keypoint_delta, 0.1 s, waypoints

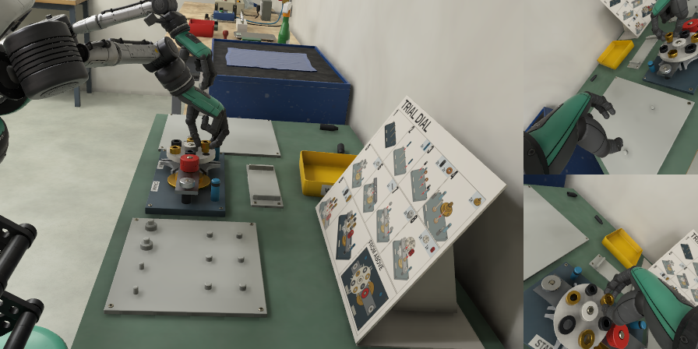R -92 419 1123, 0 100 2, 98 0 20, 15, tips 15 32 124, 24 62 125, 6 62 125, -10 42 56, -22 42 51. L -155 369 1439, 1 100 0, -93 0 37, 45, tips 15 -16 124, 24 -76 125, 6 -76 125, -10 -41 66, -21 -39 60. Base. Camera 505, 3 40 92, 100 -9 0

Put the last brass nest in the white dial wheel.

R501500498513499502484499497t502523492i498489496m500490496r500500500l500500500 L500500499504500498496500501t500500500i500500500m500499500r500500500l501500499 B500500500
